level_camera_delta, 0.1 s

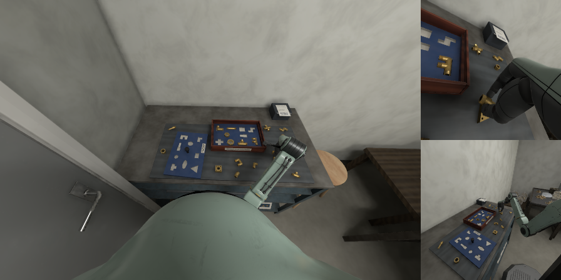R 374 675 427, 2 100 4, 53 -4 85, 7, tips 19 37 148, 21 72 149, 8 54 76, -13 51 68. Base. Camera 1544, 0 80 60, 100 0 0

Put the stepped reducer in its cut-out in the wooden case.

R500498484499517500493t501514496i502487496m500500500r500500500 B500500500
